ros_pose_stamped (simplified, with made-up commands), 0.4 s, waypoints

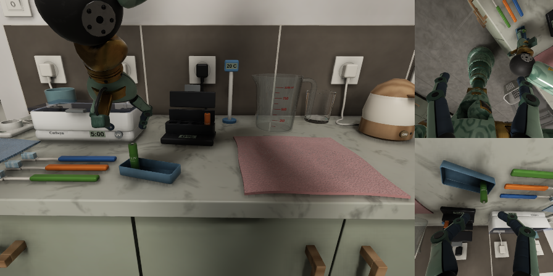R 416 -201 96, 46 -34 -82, 59 81 0, 35, tips 0 -23 97, 0 23 97. L 357 -31 352, 0 0 -100, 0 -100 0, 83, tips 0 50 96, 0 -49 97. Camera 101 -66 196, 67 -65 -35, -70 -72 0
right_pose: {position: {x: 0.4160, y: -0.2007, z: 0.0964}, orientation: {x: 0.296, y: 0.906, z: -0.095, w: 0.288}}
right_gripper: {position: 0.0355}
right_thumb: {thumb_x: 0.0000, thumb_y: -0.0233, thumb_z: 0.0967}
right_index: {index_x: 0.0000, index_y: 0.0231, index_z: 0.0971}
left_pose: {position: {x: 0.3570, y: -0.0305, z: 0.3521}, orientation: {x: -1.000, y: -0.001, z: 0.001, w: 0.001}}
left_gripper: {position: 0.0832}
left_thumb: {thumb_x: 0.0000, thumb_y: 0.0497, thumb_z: 0.0964}
left_index: {index_x: 0.0000, index_y: -0.0493, index_z: 0.0967}

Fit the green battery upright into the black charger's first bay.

right_pose: {position: {x: 0.4325, y: -0.2122, z: 0.0599}, orientation: {x: 0.300, y: 0.905, z: -0.097, w: 0.286}}
right_gripper: {position: 0.0176}
right_thumb: {thumb_x: 0.0000, thumb_y: -0.0142, thumb_z: 0.0950}
right_index: {index_x: 0.0000, index_y: 0.0109, index_z: 0.0943}
left_pose: {position: {x: 0.3570, y: -0.0308, z: 0.3518}, orientation: {x: -1.000, y: -0.001, z: 0.001, w: 0.001}}
